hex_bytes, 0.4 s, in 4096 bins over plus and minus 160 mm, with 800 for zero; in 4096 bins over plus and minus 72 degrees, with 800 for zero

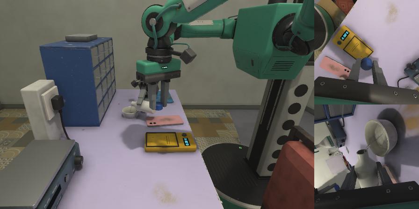R -55 316 678, -23 50 -84, 25 86 44, 45. L 8 207 468, 1 100 0, -83 0 -56, 27. Camera 375, 1 41 91, 100 -3 0

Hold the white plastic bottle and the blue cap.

7F87F77FC800800800AEB800800800800800800D86
